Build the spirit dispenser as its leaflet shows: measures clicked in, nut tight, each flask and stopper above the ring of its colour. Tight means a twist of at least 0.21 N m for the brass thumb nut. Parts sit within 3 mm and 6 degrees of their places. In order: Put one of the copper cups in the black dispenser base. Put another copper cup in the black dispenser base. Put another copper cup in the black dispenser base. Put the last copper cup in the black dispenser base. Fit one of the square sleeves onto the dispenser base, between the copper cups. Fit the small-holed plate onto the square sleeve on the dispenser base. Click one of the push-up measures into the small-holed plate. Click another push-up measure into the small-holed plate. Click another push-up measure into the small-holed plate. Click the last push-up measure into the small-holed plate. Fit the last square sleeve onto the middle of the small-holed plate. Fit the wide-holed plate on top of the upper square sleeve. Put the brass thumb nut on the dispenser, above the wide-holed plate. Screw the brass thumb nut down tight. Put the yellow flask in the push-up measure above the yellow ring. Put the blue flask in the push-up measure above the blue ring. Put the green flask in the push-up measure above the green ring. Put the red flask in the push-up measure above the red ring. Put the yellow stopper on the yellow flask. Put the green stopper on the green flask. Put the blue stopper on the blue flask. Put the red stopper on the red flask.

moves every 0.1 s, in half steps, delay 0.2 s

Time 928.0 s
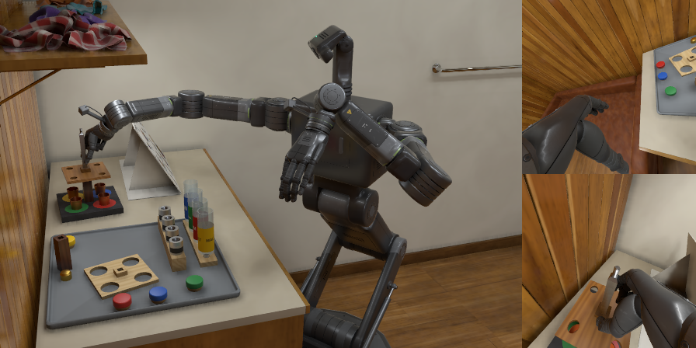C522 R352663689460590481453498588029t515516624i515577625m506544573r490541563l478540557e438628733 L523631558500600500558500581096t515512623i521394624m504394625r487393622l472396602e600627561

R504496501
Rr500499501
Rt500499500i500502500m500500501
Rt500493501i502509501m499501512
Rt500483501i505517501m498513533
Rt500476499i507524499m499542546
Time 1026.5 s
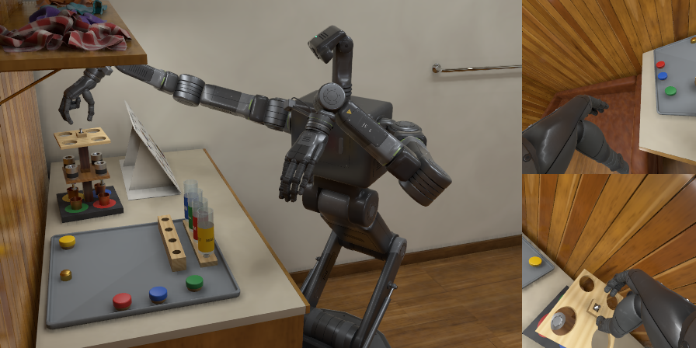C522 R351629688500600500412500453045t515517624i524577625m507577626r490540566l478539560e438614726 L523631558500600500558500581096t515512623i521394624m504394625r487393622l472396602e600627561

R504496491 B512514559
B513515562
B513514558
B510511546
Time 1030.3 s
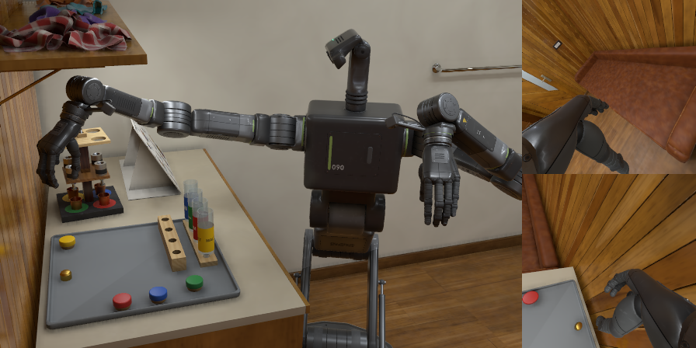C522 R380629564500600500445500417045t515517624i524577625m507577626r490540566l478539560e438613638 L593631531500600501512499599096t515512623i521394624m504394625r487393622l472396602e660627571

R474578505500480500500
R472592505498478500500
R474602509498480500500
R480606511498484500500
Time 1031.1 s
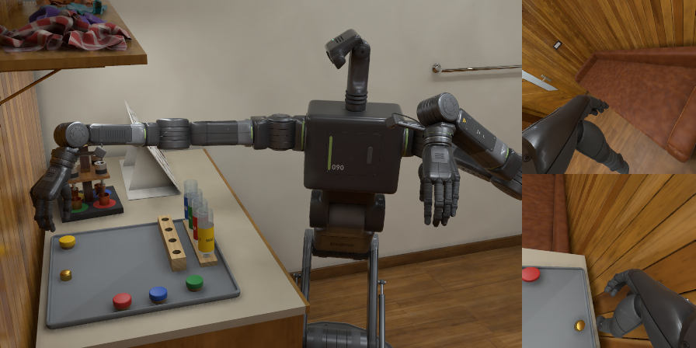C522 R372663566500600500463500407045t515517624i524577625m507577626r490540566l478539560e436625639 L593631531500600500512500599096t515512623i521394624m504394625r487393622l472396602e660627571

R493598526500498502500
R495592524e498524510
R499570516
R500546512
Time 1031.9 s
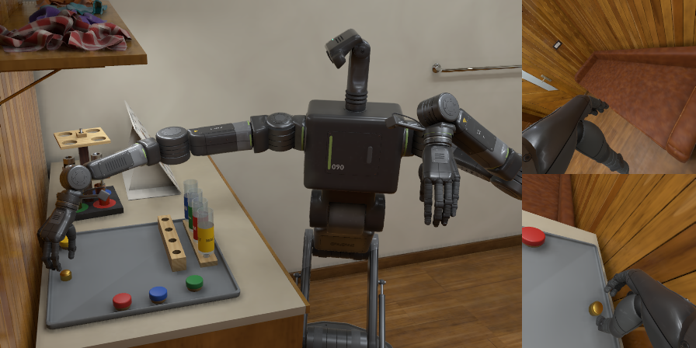C522 R369693572499600500466500406045t515517624i524577625m507577626r490540566l478539560e435636644 L593631531500600501512499599096t515512623i521394624m504394625r487393622l472396602e660627571

hold
R504512504t500503500i500498500m499498499
R504528504498500498500t500509499i500495499m499495498r500500499l500501498
R504538504t500504500i500498500m500498500r500500501l501500500
R504534502500500500500t500499500i500501500m500501500
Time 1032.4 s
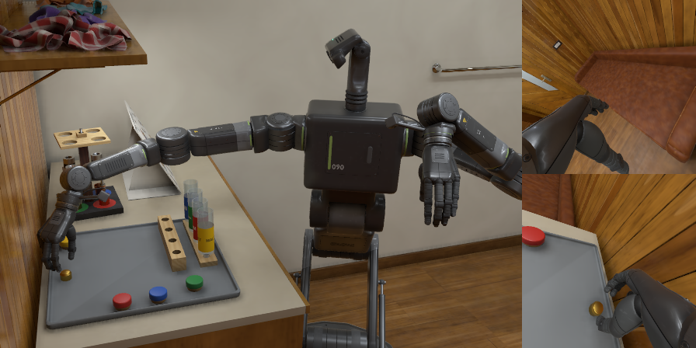C522 R369694572499600500466500406044t515517624i524576625m507577625r490540566l478539560e436636644 L593631531500600501512499599096t515512623i521394624m504394625r487393622l472396602e660627571

R504528500m500502501r500500501l500500501
R504518500
R502510502
hold
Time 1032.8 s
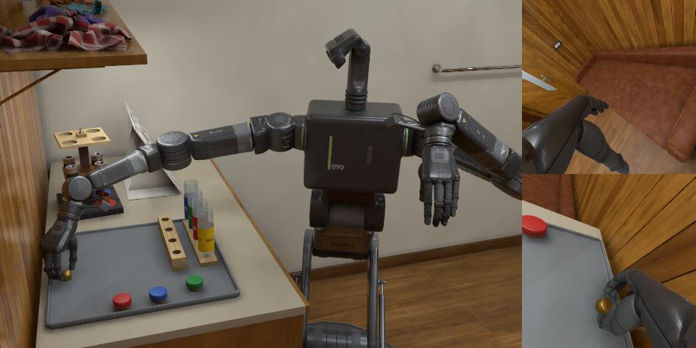C522 R370702572500600500466500406041t515519624i524575625m506575625r490540567l479539560e437640641 L593631531500600501512499599096t515512623i521394624m504394625r487393622l472396602e660627571

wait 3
Rt500503500i500497500m500497500
Rt500505500i500495500m500495500
Rm500495500
Rt500504500i500495500m500495500
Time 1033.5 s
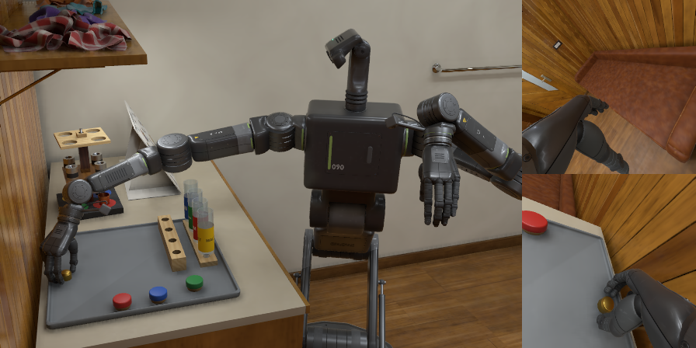C522 R370703572500600500466500406041t515519624i524575625m506575625r490540567l478539560e437640641 L593631531500600501512500599096t515512623i521394624m504394625r487393622l472396602e660627571

Rt500503500i500495500m500495500
Rt500503500i500495500m500495500
Rt500503500i500495500m500495500
Rt500499500i500495500m500495500
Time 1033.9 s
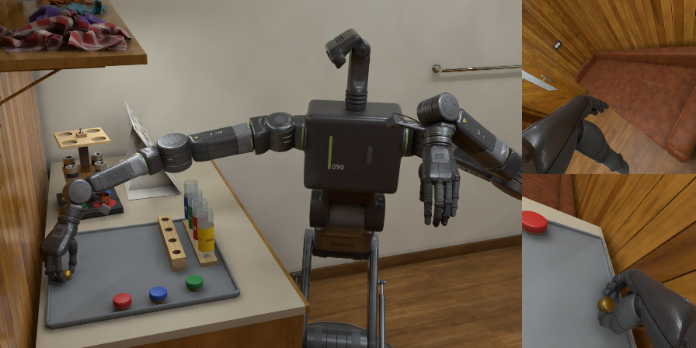C522 R370703572500600500466500406029t515524624i524568625m506568625r490540567l478539560e437640641 L593631531500600501512499599096t515512623i521394624m504394625r487393622l472396602e660627571

Ri500495500m500499500
Rt500504499i500499499m500498499r500500499
Rt501512498i499498499m500497498r500500497l501500498
Rt501513497m500496498
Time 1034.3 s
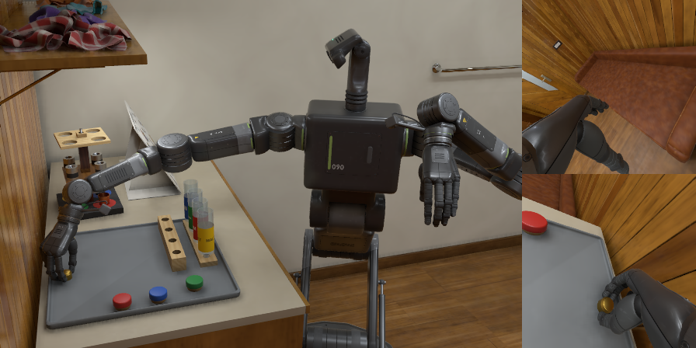C522 R370703572500600500466500406025t515523624i524563626m506564626r490540567l478539560e437640641 L593631531500600501512499599096t515512623i521394624m504394625r487393622l472396602e660627571

Ri499497499r500500497l501500497
Rt500510498i499495499m500495498r500500497
Rm500494498r500500497l501500497
Rr500500497
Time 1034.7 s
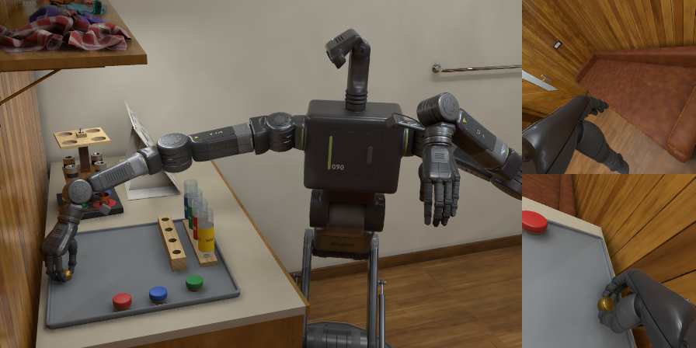C522 R370703572500600500466500406023t516527624i524565625m506565625r490540564l479539558e437640641 L593631531500600501512500599096t515512623i521394624m504394625r487393622l472396602e660627571

Rr500500497l500500498
Rt500511497l500500498
R504480502500498500500i499494498r500501497l500500498
R504454502l500501498
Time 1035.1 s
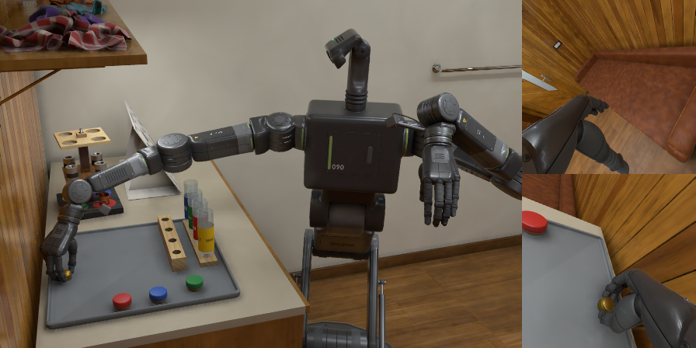C522 R370703572500600500466500406023t515526624i523564626m506564625r490540560l479539554e437640641 L593631531500600501512499599096t515512623i521394624m504394625r487393622l472396602e660627571

R512424492498492500500t501512497m500493498
R529404479500484500500t501513497r499501499l500501499
R545394467500478500500t501514496i499494498l500501499
R555394462500478500500r500501499
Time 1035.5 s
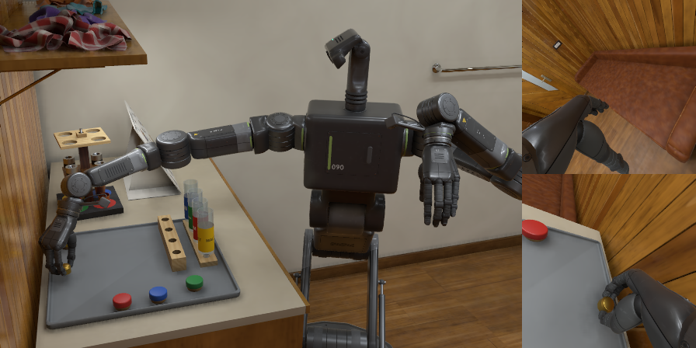C522 R371694571500600499470500405022t515526624i523564625m506564625r490541557l479540552e436635643 L593631531500600501512499599096t515512623i521394624m504394625r487393622l472396602e660627571

R561398462500480500500t501514497r500502499l500501499
R565402462500484500500m500493497
R567402466500488500500e500472504
R571404468500490500500e500472500
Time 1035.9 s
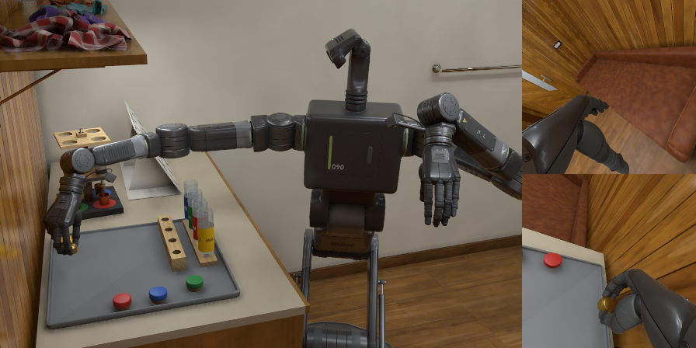C522 R380676564500600500482500402022t515527624i523564625m506564626r490542556l478541551e435631644 L593631531500600501512499599096t515512623i521394624m504394625r487393622l472396602e660627571

R575406472500492498500
R577406474500494498500
R579408481500496500500
R585410485
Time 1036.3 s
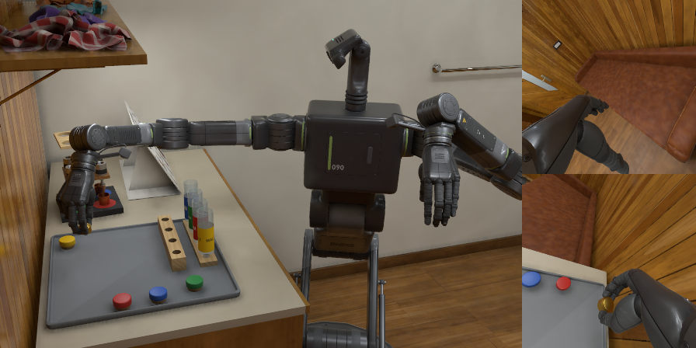C522 R394657558500600500490500401022t515527624i523564625m507564625r490543556l478542551e435626645 L593631531500600501512499599096t515512623i521394624m504394625r487393622l472396602e660627571

R586416493500498500500
R586422501
R578436507
R562452508
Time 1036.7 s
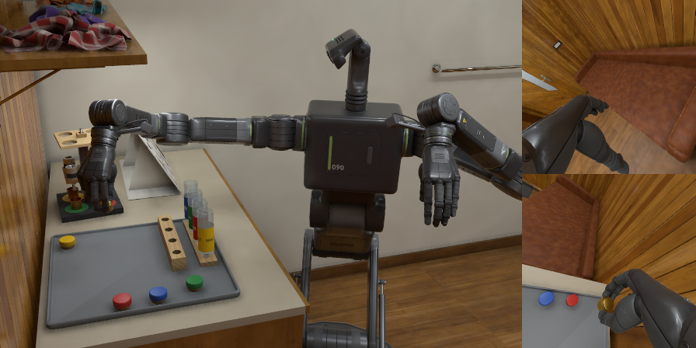C522 R410640554500600500491500400022t515527624i523564625m507564625r490543556l478542551e435623644 L593631531500600501512499599096t515512623i521394624m504394625r487393622l472396602e660627571

R538470507
R518484505
hold
hold
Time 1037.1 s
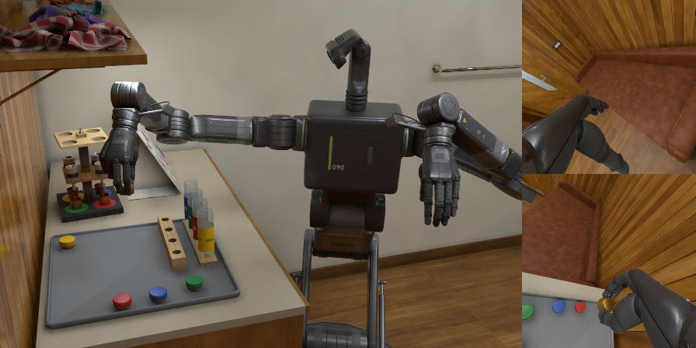C522 R422630555500600500492500400022t515527624i523564625m507564625r490543556l478542551e435621645 L593631531500600501512499599096t515512623i521394624m504394625r487393622l472396602e660627571

B499500500
B493496494
Rt502514496m499493497 B481489484
L500496508 B466481473
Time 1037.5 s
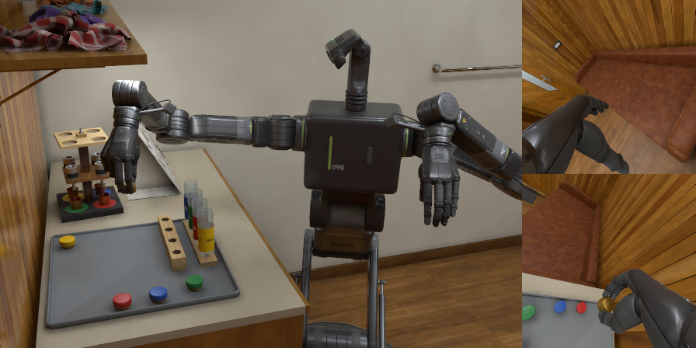C522 R422630555500600500492500400022t515527624i523564625m507564625r490543556l478542551e435621645 L593631531500600501512499599096t515512623i521394624m504394625r487393622l472396602e660627571

B455476465
B448472459
B448472458
B451474461
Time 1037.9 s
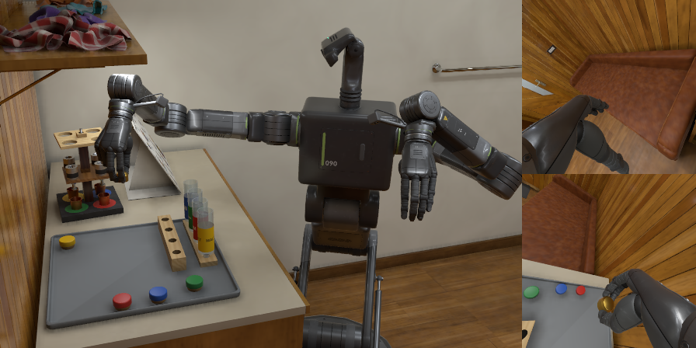C522 R411630577500600500485500401022t516527624i523564625m506564625r490543556l478542551e430621668 L580631542500600501519499598096t515512623i521394624m504394625r487393622l472396602e649627578

B460479468
B472485477
B486492488
B491494492
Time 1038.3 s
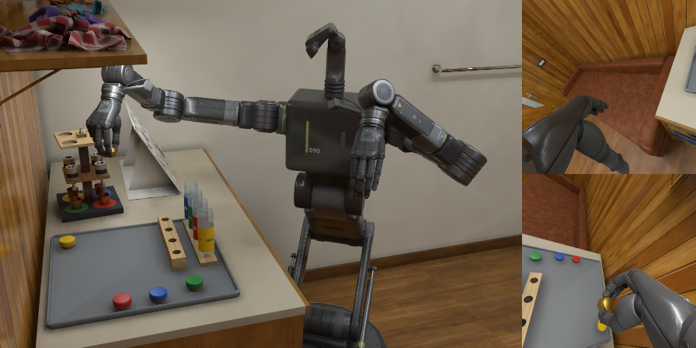C522 R394630622500600499474499404022t516527624i523564625m506564625r490543556l478542551e423621708 L557630567500600500530500595096t515512623i521394624m504394625r487393622l472396602e630627593

B486488487
B474478475
B463469465
B456463459
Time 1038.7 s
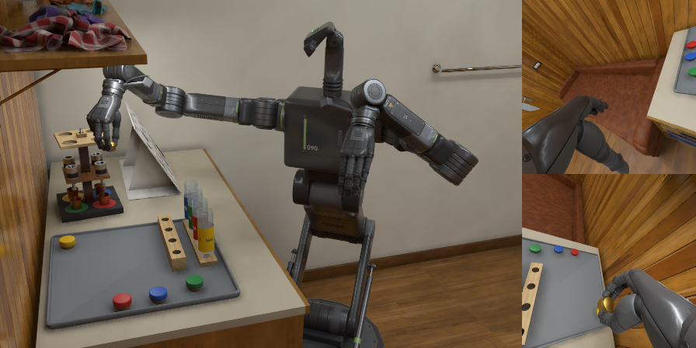C522 R392630628500600500471500404022t516527624i523564625m506564625r490543556l478542551e422621715 L554632569500600501533499594096t515512623i521394624m504394625r487393622l472396602e627627595

Rt500513496 B454462458
B456464460
B464470466
B474478475
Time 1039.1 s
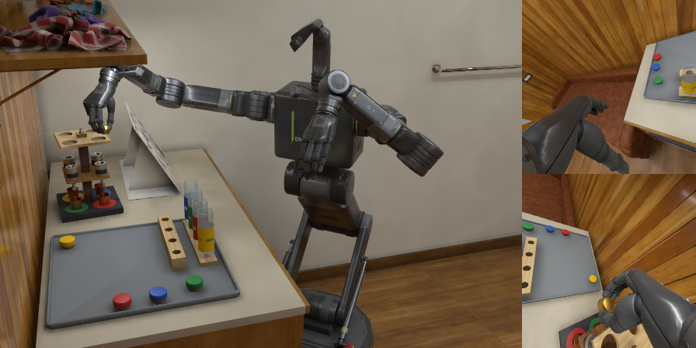C522 R376630672500600499460499408022t516527624i523564625m506564625r490543556l478542551e418621752 L531630594500600500543500590096t515512623i521394624m504394625r487393622l472396602e607627609

B487489487
hold
hold
hold
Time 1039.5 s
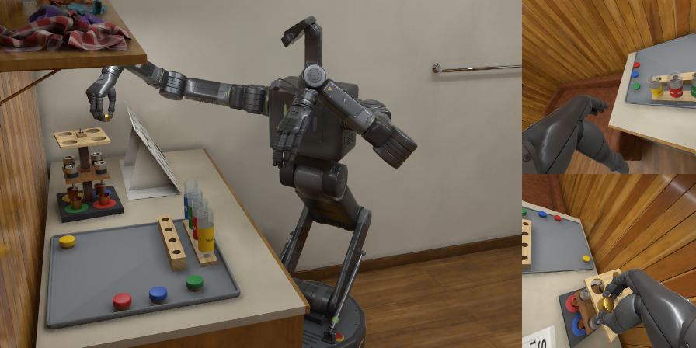C522 R370630699500600499454499411022t516527624i523564625m506564625r490543556l478542551e417621775 L518630610500600500550500587096t515512623i521394624m504394625r487393622l472396602e596627620

hold
hold
hold
hold
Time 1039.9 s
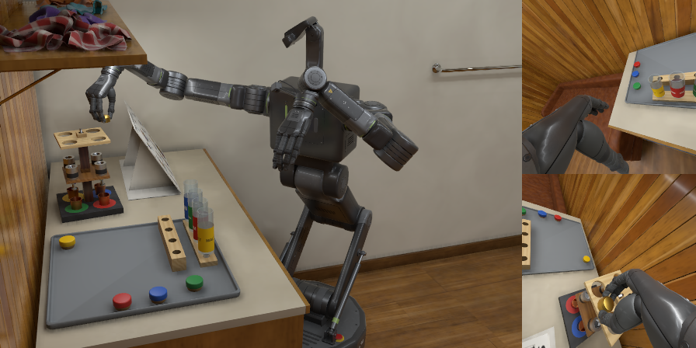C522 R370630696500600500454500411022t516527624i523564625m506564625r490543556l478542551e417621775 L518631608500600501550499587096t515512623i521394624m504394625r487393622l472396602e595627619

hold
hold
hold
Rt499513497 E503500
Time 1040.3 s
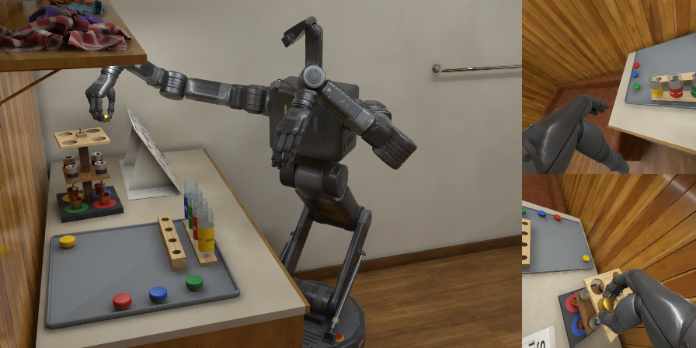C522 R370630698500600500454500411022t516527624i523564625m506564625r490543556l478542551e417621775 L518631609500600500550500587096t515512623i521394624m504394625r487393622l472396602e595627620

E522499
E553499
E588499
E617499
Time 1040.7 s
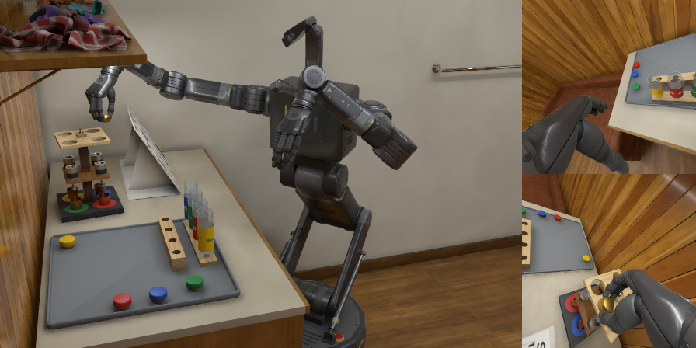C522 R370630697500600500454500411022t515527624i523564625m506564625r490543556l478542551e417621775 L518631609500600500550499587096t515512623i521394624m504394625r487393622l472396602e595627620

E632498
E631498
E612499
E580499
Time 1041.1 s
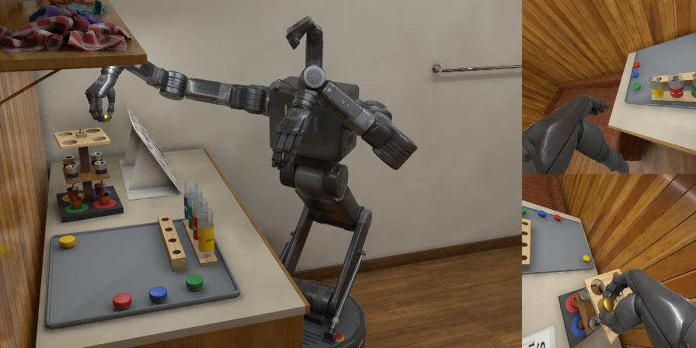C522 R370630697500600500454500411022t514527624i523564625m506564625r490543556l478542551e417621775 L518631609500600500550499587096t515512623i521394624m504394625r487393622l472396602e595627620

Rt502514497i500494499
hold
hold
hold
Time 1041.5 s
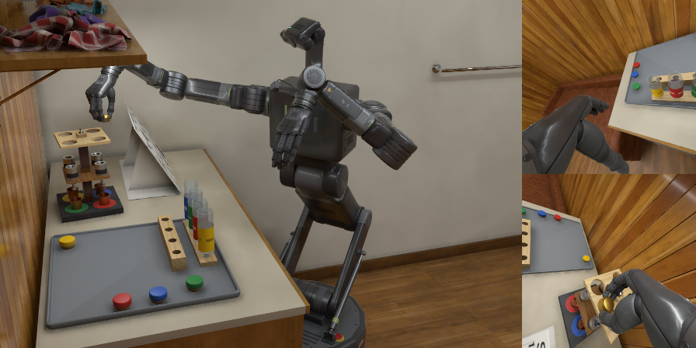C522 R370630697500600500454500411022t514527624i524564625m506564625r490543556l478542551e417621775 L518631609500600501550499587096t515512623i521394624m504394625r487393622l472396602e595627620

hold
hold
hold
R479488489500494500500
R453478477500488500500
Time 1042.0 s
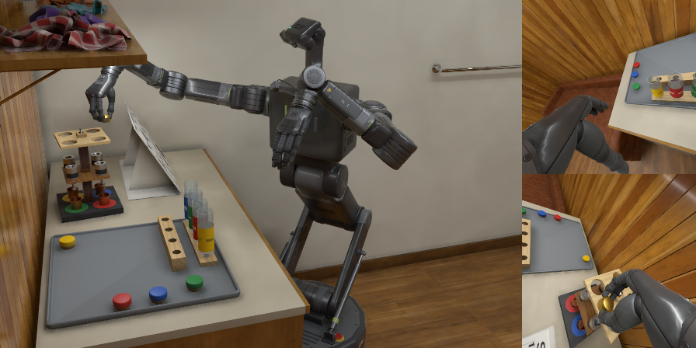C522 R370630697500600500454500411022t515527624i524564626m506564625r490543556l478542551e417621775 L518631609500600500550499587096t515512623i521394624m504394625r487393622l472396602e595627620

R434476467500486500500
R431482463499488502500
R440492468501490503500
R458506477501490503500
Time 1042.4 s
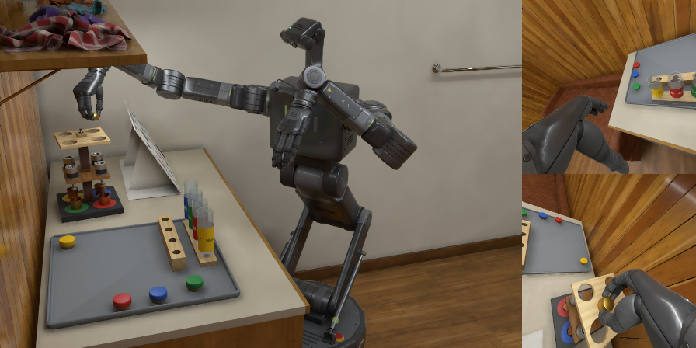C522 R360627693501600500460500408022t515527624i524564626m506564625r490543556l478542551e415618764 L518631609500600500550500587096t515512623i521394624m504394625r487393622l472396602e595627620

R477512488
R490510497499496502500
hold
hold
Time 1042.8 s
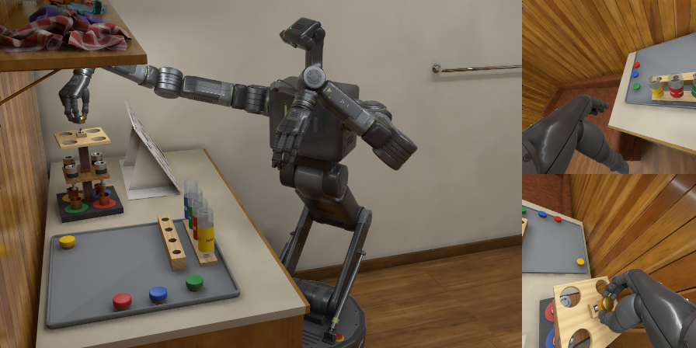C522 R351629688500600500466500406022t515527624i524564626m506564625r490543556l478542551e416613750 L518631609500600501550499587096t515512623i521394624m504394625r487393622l472396602e595627620

hold
hold
R504504500498500499500
R504510500499500497500
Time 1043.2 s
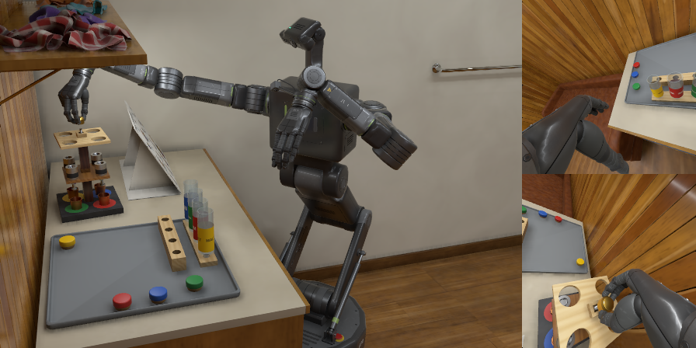C522 R351629689500600500466500406022t515527624i524564626m506564625r490543556l478542551e416613749 L518631609500600500550500587096t515512623i521394624m504394625r487393622l472396602e595627620

R504514500499500497500
R504514500499500497500
R504514502
R504512502
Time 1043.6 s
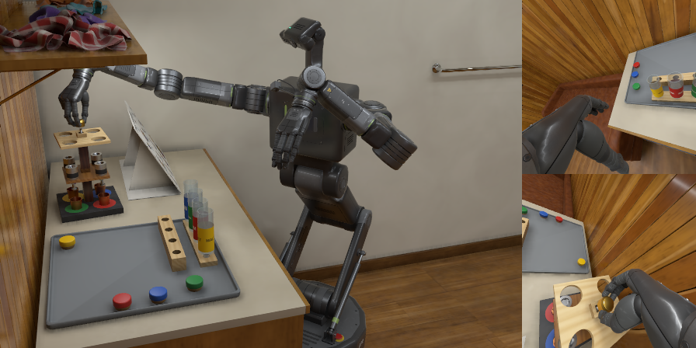C522 R351633688502600499466500406022t515527624i524564626m506564625r490543556l478542551e416615750 L518631609500600501550499587096t515512623i521394624m504394625r487393622l472396602e595627620

R504512500
R504512500i498493498
hold
hold
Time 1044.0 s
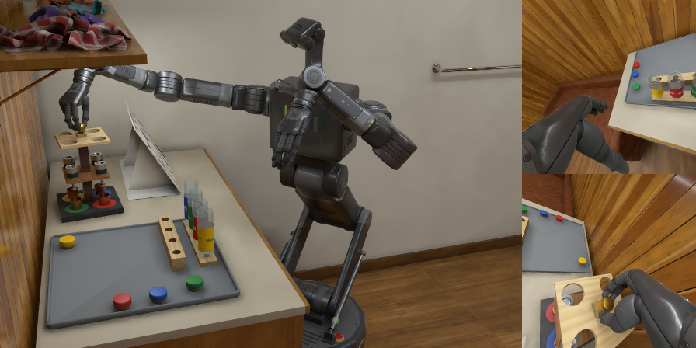C522 R351635688502600499466500406022t515527624i524564626m506564625r490543556l478542551e415616751 L518631609500600500550499587096t515512623i521394624m504394625r487393622l472396602e595627620

hold
R504496500501518503500t502517495i499492497m500492497
R504496500503538504500t502520494i499491497m500491497
R504496500503566504500t503521494e497510544
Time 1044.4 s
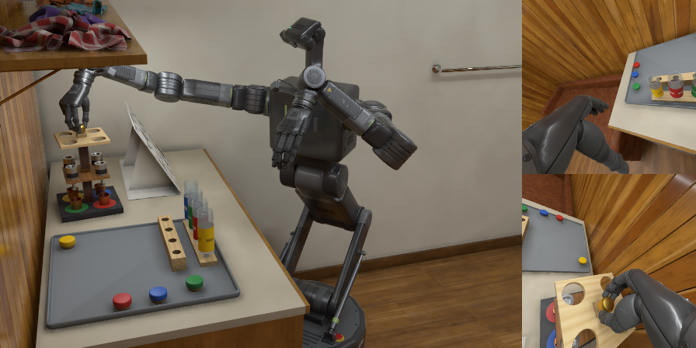C522 R351636688502600499466500406022t515527624i524563625m506564625r490543556l478542551e415617752 L518631609500600500550500587096t515512623i521394624m504394625r487393622l472396602e595627620

R504496502502588501500t503521493i498491497m500490496
R504496502500600500500
R502496501500604500500
R503496499500604500500e503482465 Le498502499
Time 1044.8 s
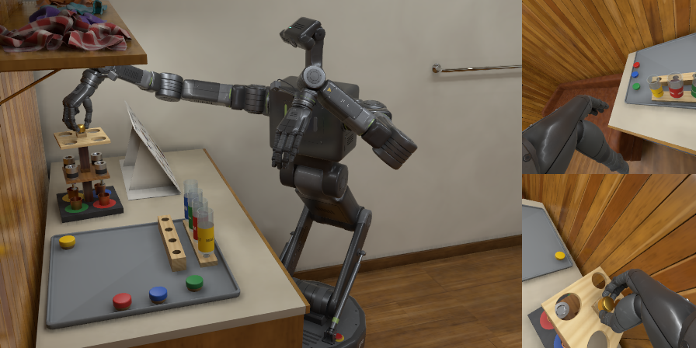C522 R351636688500600500420500440021t515528624i524564625m506565625r490543556l478542551e415619759 L518631609500600500550500587096t515512623i521394624m504394625r487393622l472396602e595627620

R504496500500604500500
R504496502502604501500
R504496502502604501500
R504496502500600500500
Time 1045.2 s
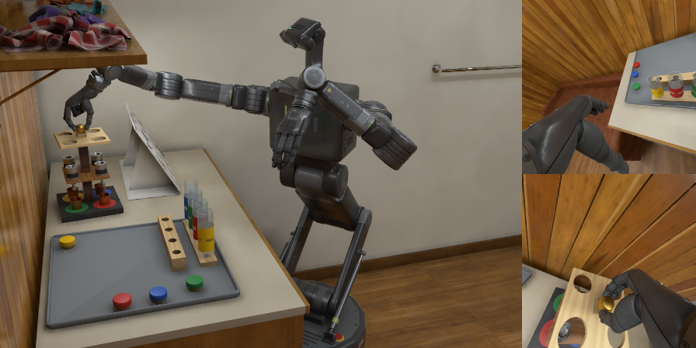C522 R351636688500600499400500497021t515528624i524564625m506565625r490543556l478542551e415617754 L518631609500600501550499587096t515512623i521394624m504394625r487393622l472396602e595627620

R504496502500594500500
R505496503501580498500
R504494500501560498500
R506494501500536500500
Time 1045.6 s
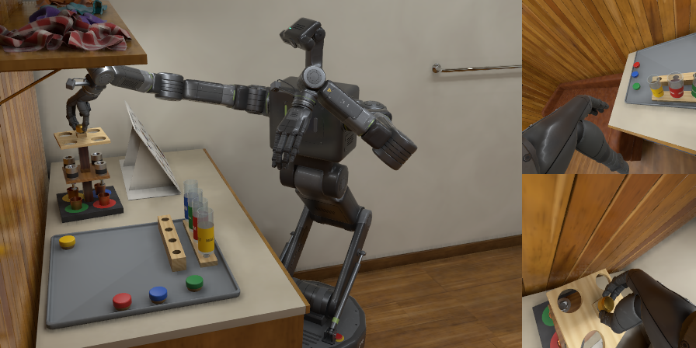C522 R351636688500600499420500560021t515528624i524564625m506564625r490543556l478542551e419613735 L518631609500600500550500587096t515512623i521394624m504394625r487393622l472396602e595627620

hold
hold
R505496503500500500500t503518494
R506496501t501509498i499495499m500495499
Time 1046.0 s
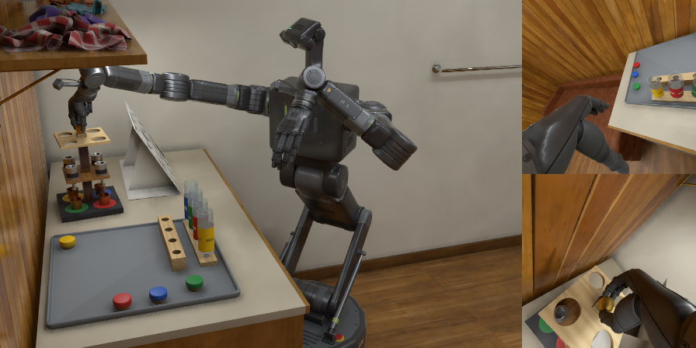C522 R351636688500600500435500576021t515528624i524564625m506565625r490543556l478542551e426609719 L518631609500600501550499587096t515512623i521394624m504394625r487393622l472396602e595627620

R507496499500498500500t499500500i500501500m500501500
Rt500499500i500501500m500501500
R506498501500494500500t500498500i500501500m500501500
R506498501500480500500t500498500i500501500m500501500
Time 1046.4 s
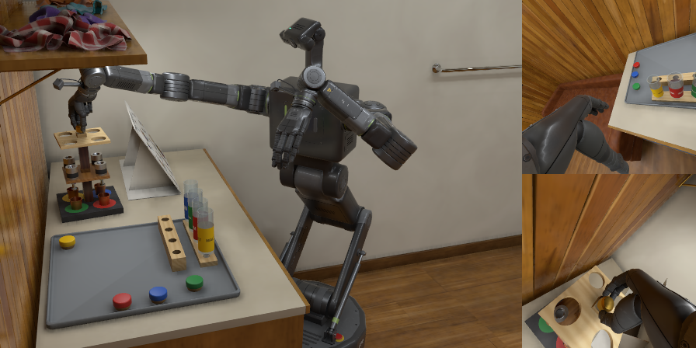C522 R351636688500600500435500576024t515527624i524566626m505566626r490543556l478542551e427609719 L518631609500600500550500587096t515512623i521394624m504394625r487393622l472396602e595627620

R506498501500462500500t500497500i500502500m500503500e464514580
R504498502500438500500t500497500i499504499m500505499r500499502l500499501
R504498502500418500500i499504499m501504499r500498506l501498505
R504496502498404499500m501502499r500499504l500499504
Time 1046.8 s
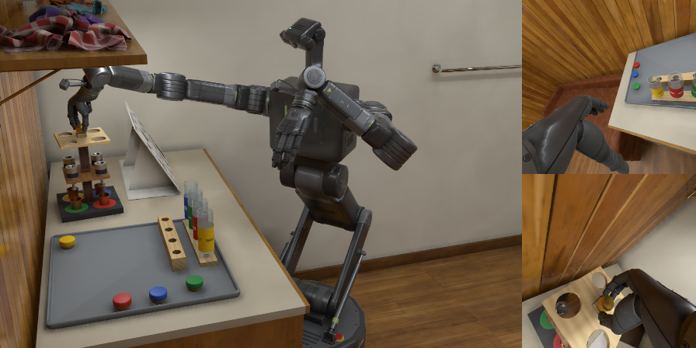C522 R352636688499600500422499563030t515524624i524569626m505569626r490543556l478542551e422611728 L518631609500600501550499587096t515512623i521394624m504394625r487393622l472396602e595627620

R505496503498398499500i500501500r500499503l500499503
R504496502498394499500m500499500r500498504l501498503
R501496503500392500500e495518572
R501496503500392500500l501499502
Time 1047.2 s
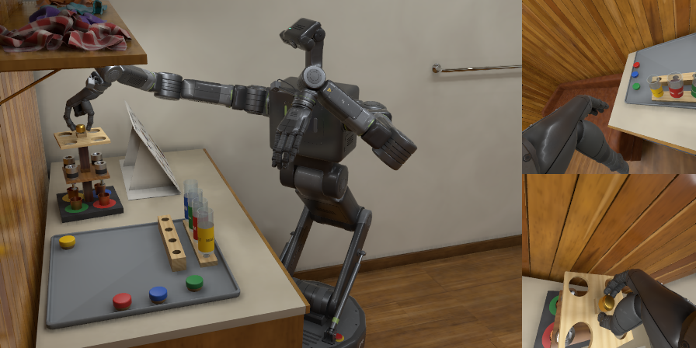C522 R352636688500600500400500502034t515523624i523572625m506572625r490541561l478540555e416616749 L518631609500600500550500587096t515512623i521394624m504394625r487393622l472396602e595627619

R502496501498392499500r500500502l500500501
R502498501498394499500l500501501
R500496500497396501500r500501501
R500496500497410501500r500501501l500501501
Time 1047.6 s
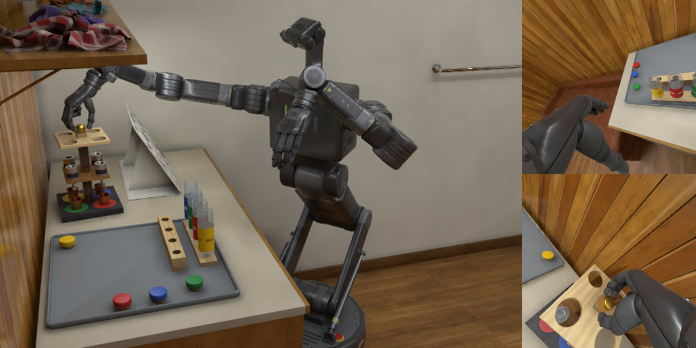C522 R352636689500600501425501434034t515523624i523572625m506571625r490539565l479538558e415619760 L518631609500600500550500587096t515512623i521394624m504394625r487393622l472396602e595627620

R502496501497432501500
R504496500497460501500l500500501
R504496500500482500500
hold
